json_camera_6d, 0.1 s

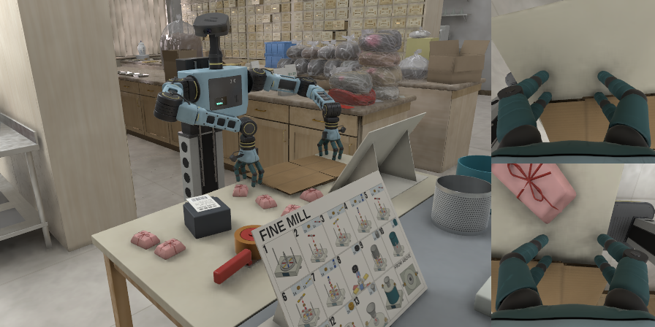R 13 65 1574, 4 94 34, -70 -22 68, 69, tips 19 -43 131, 19 43 131, -19 43 131, -19 -43 132. L 404 -40 1863, 3 94 33, 53 26 -81, 69, tips 19 43 131, 19 -42 131, -19 -43 131, -19 43 131. Base. Camera 1396, -3 -95 -33
{"right": {"position": [0.013, 0.065, 1.574], "rotation": [-0.714, 0.261, -0.649, -0.699, -0.217, 0.682], "gripper": 0.069, "thumb": [0.019, -0.043, 0.131], "index": [0.019, 0.043, 0.131], "middle": [-0.019, 0.043, 0.131], "ring": [-0.019, -0.043, 0.132]}, "left": {"position": [0.404, -0.040, 1.863], "rotation": [0.846, -0.199, 0.495, 0.532, 0.261, -0.805], "gripper": 0.069, "thumb": [0.019, 0.043, 0.131], "index": [0.019, -0.042, 0.131], "middle": [-0.019, -0.043, 0.131], "ring": [-0.019, 0.043, 0.131]}, "base": [0.000, 0.000, 0.000]}

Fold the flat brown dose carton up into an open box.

{"right": {"position": [0.015, 0.049, 1.571], "rotation": [-0.711, 0.305, -0.633, -0.699, -0.213, 0.683], "gripper": 0.069, "thumb": [0.019, -0.043, 0.131], "index": [0.019, 0.042, 0.131], "middle": [-0.019, 0.042, 0.131], "ring": [-0.019, -0.043, 0.132]}, "left": {"position": [0.402, -0.039, 1.862], "rotation": [0.847, -0.197, 0.494, 0.531, 0.261, -0.806], "gripper": 0.069, "thumb": [0.018, 0.043, 0.131], "index": [0.019, -0.043, 0.131], "middle": [-0.019, -0.043, 0.131], "ring": [-0.019, 0.043, 0.131]}, "base": [0.000, 0.000, 0.000]}
